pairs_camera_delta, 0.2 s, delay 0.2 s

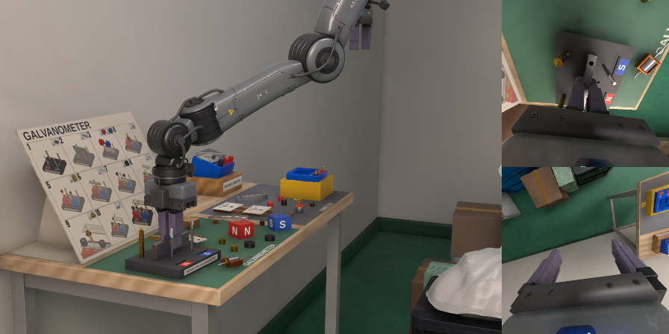R 362 -402 2348, -1 98 18, -50 15 -85, 94. L -160 149 1419, 0 98 18, 87 9 -48, 11. Base. Camera 452, 1 -98 -18

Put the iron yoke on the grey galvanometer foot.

L: position x=+0 y=+1 z=+0 grip=+15 | base forward=+0 left=+0 turn_left=+0.0
